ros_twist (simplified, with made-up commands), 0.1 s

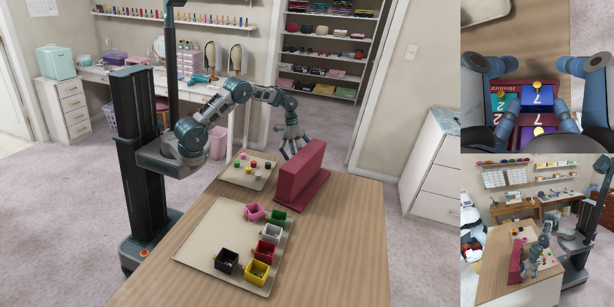R 582 269 65, 31 -7 -95, 80 55 22, 78, tips 0 -48 157, 48 0 157, 0 49 157, -49 0 157. Base. Camera 765 -961 744, -35 79 -50, 90 43 5

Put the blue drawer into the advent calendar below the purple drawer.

twist: {linear: {x: 0.000, y: 0.000, z: 0.000}, angular: {x: 0.00, y: 0.00, z: 0.00}}
gripper: {position: 0.073}
thumb: {thumb_x: 0.000, thumb_y: -0.117, thumb_z: 0.009}
index: {index_x: 0.117, index_y: 0.000, index_z: 0.010}
middle: {middle_x: 0.000, middle_y: 0.106, middle_z: 0.031}
ring: {ring_x: -0.119, ring_y: 0.000, ring_z: 0.030}
cmd_vel: {linear: {x: 0.000, y: 0.000}, angular: {z: 0.00}}
